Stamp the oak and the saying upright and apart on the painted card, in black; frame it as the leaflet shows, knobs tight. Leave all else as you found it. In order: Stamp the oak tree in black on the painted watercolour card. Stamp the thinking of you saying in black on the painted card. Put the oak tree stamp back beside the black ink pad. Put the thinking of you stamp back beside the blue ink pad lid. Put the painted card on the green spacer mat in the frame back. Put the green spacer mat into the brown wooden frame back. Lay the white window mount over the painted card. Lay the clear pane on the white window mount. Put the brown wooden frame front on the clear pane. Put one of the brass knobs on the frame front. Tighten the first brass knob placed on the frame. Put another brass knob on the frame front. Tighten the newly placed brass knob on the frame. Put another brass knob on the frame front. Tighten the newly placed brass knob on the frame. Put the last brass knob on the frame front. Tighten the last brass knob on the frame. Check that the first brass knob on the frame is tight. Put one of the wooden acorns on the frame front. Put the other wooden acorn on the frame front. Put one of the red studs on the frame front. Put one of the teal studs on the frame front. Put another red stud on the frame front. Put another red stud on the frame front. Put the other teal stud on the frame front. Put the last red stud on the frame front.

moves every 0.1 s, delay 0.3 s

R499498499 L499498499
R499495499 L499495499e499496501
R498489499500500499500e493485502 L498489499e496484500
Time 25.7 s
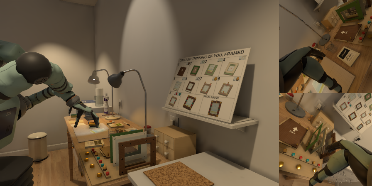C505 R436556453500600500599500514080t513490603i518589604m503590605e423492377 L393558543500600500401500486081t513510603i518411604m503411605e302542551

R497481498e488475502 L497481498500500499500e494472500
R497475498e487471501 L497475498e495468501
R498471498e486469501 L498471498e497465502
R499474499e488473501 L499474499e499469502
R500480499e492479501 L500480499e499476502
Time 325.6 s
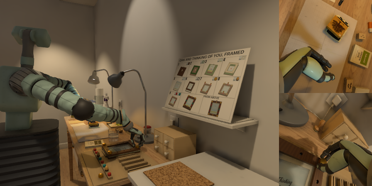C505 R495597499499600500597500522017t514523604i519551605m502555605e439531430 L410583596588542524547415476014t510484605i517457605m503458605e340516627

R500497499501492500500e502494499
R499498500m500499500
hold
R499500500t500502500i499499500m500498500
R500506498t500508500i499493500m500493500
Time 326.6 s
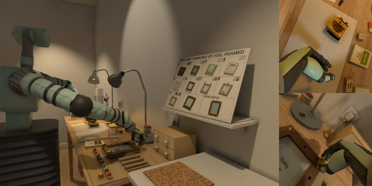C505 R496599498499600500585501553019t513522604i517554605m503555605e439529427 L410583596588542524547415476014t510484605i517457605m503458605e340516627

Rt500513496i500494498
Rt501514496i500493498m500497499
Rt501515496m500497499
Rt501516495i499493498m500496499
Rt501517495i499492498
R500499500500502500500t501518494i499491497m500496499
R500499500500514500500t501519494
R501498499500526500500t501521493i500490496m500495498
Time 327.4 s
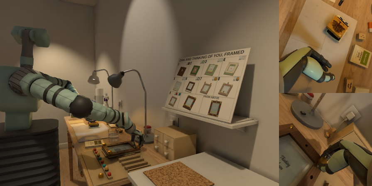C505 R496600498499600500585501553015t514524604i518552604m504552604e439529427 L410583596588542524547415476014t510484605i517457605m503458605e340516627

R501498499500531499500t503522492i500489496m500494497
R500498499500530499500
R500498499500518499500t507524491i499489496m501492497
hold
Rt509525490i498489496m501491497
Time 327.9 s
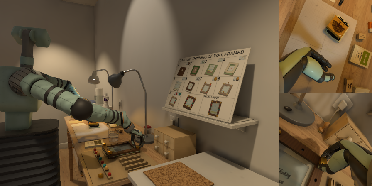C505 R496600498499600500598501517014t509525604i519551604m503553604e438534432 L410583596588542524547415476014t510484605i517457605m503458605e340516627

R500498499500501500500t509526489i498488495
hold
Rt508528488i499486494m500490496
Rt506522492i499489496m500492497
Rt501508498i499496499m500498499
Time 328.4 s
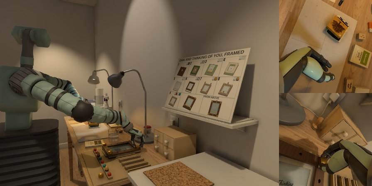C505 R496600498500600500600500506014t511525604i518551604m504553605e438535433 L410583596588542524547415476014t510484605i517457605m503458605e340516627

R500497500t499499500i499501500m501501500
R500496500t499499500i500501500m501502500
R499495499500498500500t501499500i500502500m501502500
R499490499500490500500t501499500i500502500m500503500
R499487500500480500500t501496499i500505500m500505500e504486489
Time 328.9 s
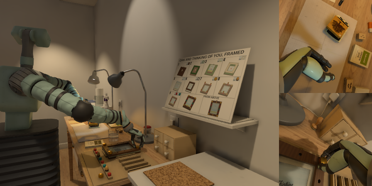C505 R496600498500600500600500506017t510523604i518552605m503554605e438535433 L410583596588542524547415476014t510484605i517457605m503458605e340516627

R499490499500471500500t501496499i500506500
R499493499500466500500t501497500
R499496499501477500500
R500497499501492500500t501500501i499501501
hold
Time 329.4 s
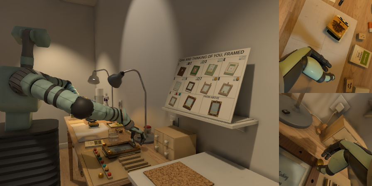C505 R496596498500600499592500540027t512519604i518558605m504559605e440528426 L410583596588542524547415476014t510484605i517457605m503458605e340516627

hold
R498506500t500503500i500497500m500498500
R498512499t500509500i500494500m500492500
R499509499t500505500i500494500m500490500
R499504499t500505500i500494500m500496500
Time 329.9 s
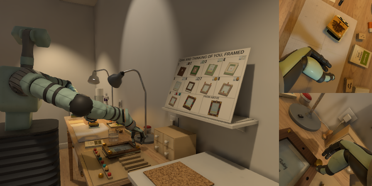C505 R496596498500600500585500553028t513519605i517560606m504560605e439528426 L410583596588542524547415476014t510484605i517457605m503458605e340516627

Rt500502500i500496500
R500501500t501513496i500493497m500497498
R500500500t502524491i499487494m500493497
Rt504532486i499482492m500490496
R500498499500500500500i499483493
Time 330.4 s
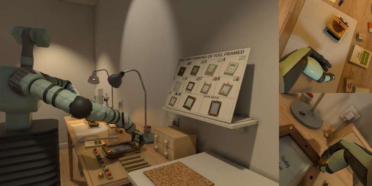C505 R496600498500600500585500553018t513522605i518553606m504554605e439530427 L410583596588542524547415476014t510484605i517457605m503458605e340516627

R500498499t502529487
hold
R500498499500502500500
R501498499500514500500
R501498499500526500500
R500498499500531500500t501526489i500485494
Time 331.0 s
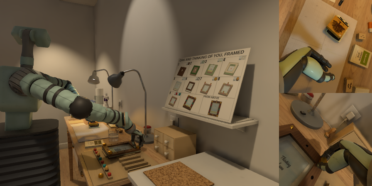C505 R496600498500600500585500552013t514526604i516552604m503552604e439530427 L410583596588542524547415476014t510484605i517457605m503458605e340516627

R500498499499529500500t502523491i501488496m501492497e501508517
R499498499499518499500m501490496
Rt507526489i500487495
Rt508527488i499487494m500488495
Rt508526489i498487495
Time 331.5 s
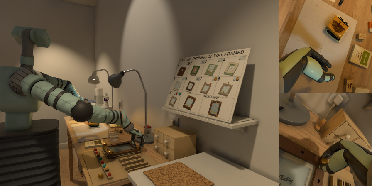C505 R496600498499600500600501509013t509526604i518550604m504554605e439535432 L410583596588542524547415476014t510484605i517457605m503458605e340516627

hold
Rt505519494i498491497m500492497
R499497499t501506499i500497499m500498499
R499496499t500499500i501500500m500501500
Rt500499500i501501500m500501500
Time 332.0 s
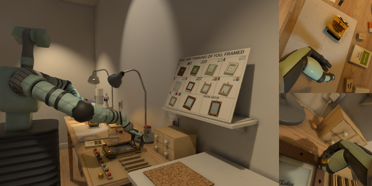C505 R496600498500600500600500507013t509526604i518550605m504554605e439535433 L410583596588542524547415476014t510484605i517457605m503458605e340516627

R499494499500498500500t500499500i501501500m500502500
R499490500500490500500t501499500i500502500m500502500
R499487500500480501500t501494499i500506499m500506499
R499490499501470501500t503494500i499507500m500505500
R500494499501468500500t503496500m500502500
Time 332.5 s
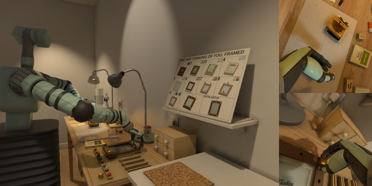C505 R496599498500600500599500510019t509523604i519553605m504557606e439533431 L410583596588542524547415476014t510484605i517457605m503458605e340516627

R500496499501480500500
hold
R499499500500499500500
hold
R499500499t501504500i500498500m499497500
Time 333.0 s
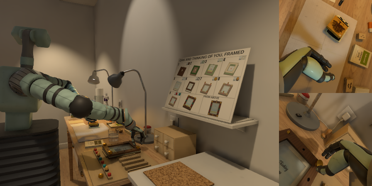C505 R496595498500600500586500551029t512518604i518559605m504560605e439529425 L410583596588542524547415476014t510484605i517457605m503458605e340516627

R499506497t501509500i500492500m499491500
R500511497t501503500i499499500m500499500
R500509498t501513497i499492498m500496498
R500504498t500499500i500497500m500496500
R500501499t499499500m500496500
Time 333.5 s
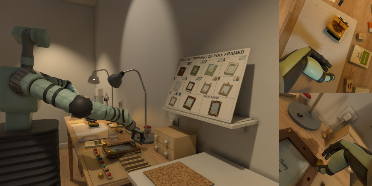C505 R496597498500600500586500551023t513521604i518557605m503557605e439529426 L410583596588542524547415476014t510484605i517457605m503458605e340516627

Ri500503501m500497501
Rt500510498i499496499m500499499
Rt502522493i499489495m500496497
Ri499487495m500496497
Rt501517495i500490497
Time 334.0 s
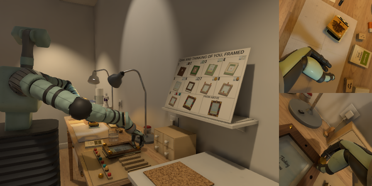C505 R496600497500600500586501551019t513521604i518555605m503552605e439531426 L410583596588542524547415476014t510484605i517457605m503458605e340516627

Rt502519493i500488496m501496498
R500498500500503499500
R500498500500515499500e500503507
R499498500500526500500
R500498500500531500500t503521492i499487495m500494498
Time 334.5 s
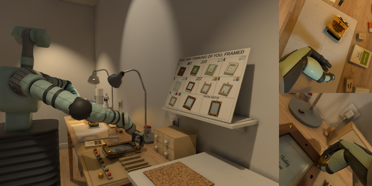C505 R497600497500600500587500550014t513525604i518553605m504552604e438531426 L410583596588542524547415476014t510484605i517457605m503458605e340516627

R500497500500529500500t505524490i498485494m500493497
R500497499500517499500t508527488i498484493m500491496
hold
Rt511527488
Rm500491497
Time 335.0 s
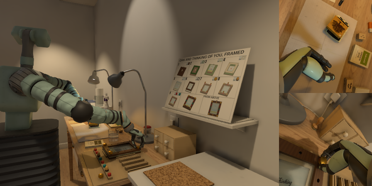C505 R497600497500600500600500506014t508525603i518551604m504552604e438536432 L410583596588542524547415476014t510484605i517457605m503458605e340516627

hold
R499497500500501500500
Rt507517495i499490497m500495498
Rt500503499i500498499m500499499
Rt499499500i500501500m500501500
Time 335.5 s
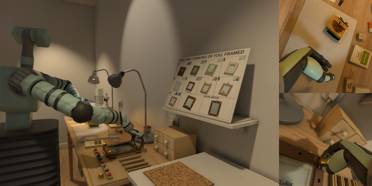C505 R497600497500600500600500505014t510525604i518552604m504552605e438536432 L410583596588542524547415476014t510484605i517457605m503458605e340516627

R499496499t499499500i500501500m500502500
R499496499t500499500i500502500m500502500
Rt500498500i500502500m500503500
R499496500t502493500i500508500m500507500
R499495500t503487500i500514500m500513500
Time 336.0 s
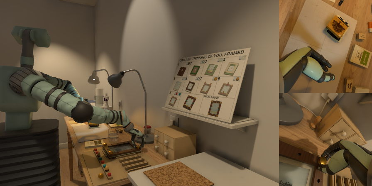C505 R497599497500600500600500505019t509522604i518555605m504554605e438535432 L410583596588542524547415476014t510484605i517457605m503458605e340516627

R499494499t503487500i500514500m500514500
R499492499t502491500i500509500
R497489496500497500500
R491486488500489500500t501498500
R486487479500481500500
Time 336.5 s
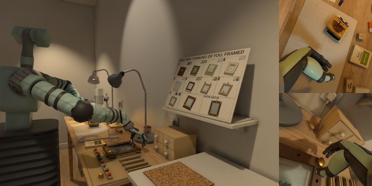C505 R497598497500600500600500505045t511511604i518568605m503568605e438535432 L410583596588542524547415476014t510484605i517457605m503458605e340516627

R482492472500473501500
R480497469500467501500e490476458
R479499468500465501500
R479499468500465501500
R478499469501464501500
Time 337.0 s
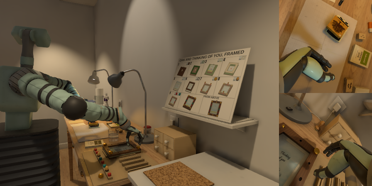C505 R489593486500600499589500545050t512508604i518570605m503571605e435526413 L410583596588542524547415476014t510484605i517457605m503458605e340516627

R479499469501465501500
R481498469500467501500
R481498469500467501500
R480498470501466500500
R479498470501465500500
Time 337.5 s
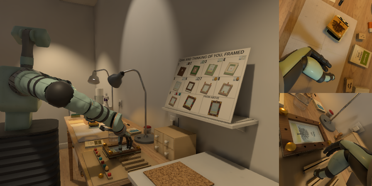C505 R478593468500600499543501590050t512508604i518570605m503571605e429512399 L410583596588542524547415476014t510484605i517457605m503458605e340516627

R479498469501464501500
R479499469500464501500
R479499469500465501500
R479499469500465501500
R479499469499465501500e502497501
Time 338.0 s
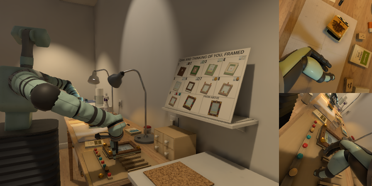C505 R467593452501600500477500597050t512508604i518570605m503571605e422515392 L410583596588542524547415476014t510484605i517457605m503458605e340516627

R481501471499466501500
R485508477499470501500
R489513485499476501500
R494508493499487500500
hold
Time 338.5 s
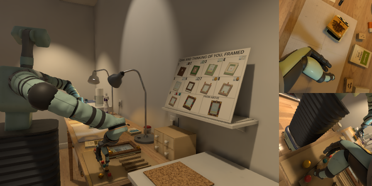C505 R457595436500600500424500565050t512508604i518570605m503571605e422515392 L410583596588542524547415476014t510484605i517457605m503458605e340516627

hold
R500505499500500500500t500502500i500498500m500499500
R501513497t500506500i500494500m500495500
R501515498
R500513499t500505500i500495500m500495500
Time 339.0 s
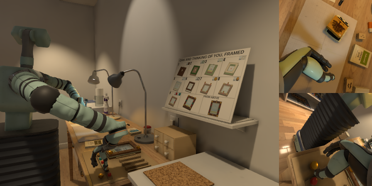C505 R456597434500600500417500556050t512508604i518570605m503571605e422517392 L410583596588542524547415476014t510484605i517457605m503458605e340516627

R498510500t500504500i500495500m500496500
R498507500t500504500m500496500
R499503501t500504500i500496500m500496500
Rt500504500i500496500m500496500
R499498500t500504500i500496500m500496500
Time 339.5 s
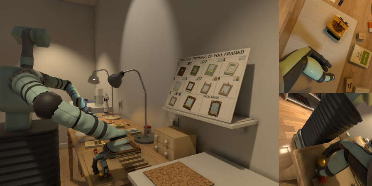C505 R456606433500600500417500556035t513515604i518562605m504564605e423523395 L410583596588542524547415476014t510484605i517457605m503458605e340516627

Ri500496500m500496500
Rt500504500i500496500m500496500
Ri500496500m500496500
R499497500t500504500i500496500m500496500
R499494500t500504500i500496500m500496500
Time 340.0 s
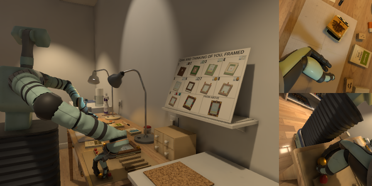C505 R456606433500600500417500556024t513520604i518556605m504558605e423523395 L410583596588542524547415476014t510484605i517457605m503458605e340516627

R499485501t500502500i500499500m500496500
R500473502500501500500t500499500i500501500m500496500
R502470511500503500500t500501500i500499500m500500501
R507478529500506500500t500507499i499495499m500500499
R511488542500507501500t501514497i499491498m500498499
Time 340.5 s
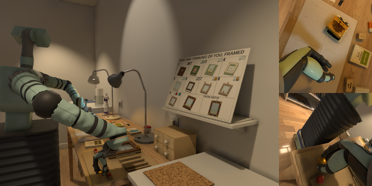C505 R456600434500600500417500556019t513522605i518554605m504553605e423519393 L410583596588542524547415476014t510484605i517457605m503458605e340516627

R512495547500507501500t501511497i499493498
R513498549501508500500t501511497i500492498m500497499e517510525
R513498549501508499500t501512496i500491497m500496498
R512498548500508499500t501513496i500490497m500495498
R512498548500508499500t501515495i499489496
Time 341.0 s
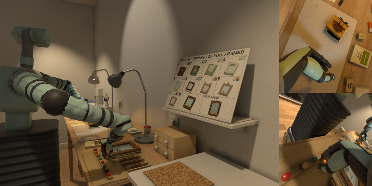C505 R463594456499600500425500567016t513524604i518553606m503553605e430521402 L410583596588542524547415476014t510484605i517457605m503458605e340516627

R512498548501508499500
R512498548501507499500
R513498548500507499500
R513498548500508499500
R513499548500508499500
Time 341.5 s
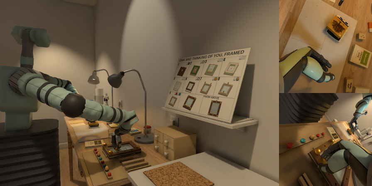C505 R470594483499600500436500577015t512525604i518552605m503553605e438527420 L410583596588542524547415476014t510484605i517457605m503458605e340516627

R513499548501508499500
R512498548501508499500
R512498548500508499500
R511500542500507499500
R509504533500506498500
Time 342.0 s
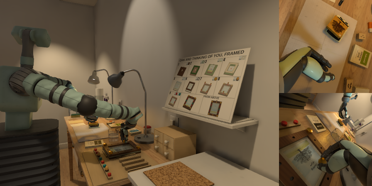C505 R478594510499600500448499585015t512525604i518552605m503553605e442530444 L410583596588542524547415476014t510484605i517457605m503458605e340516627

R506505521500504498500
R502502508
hold
hold
hold
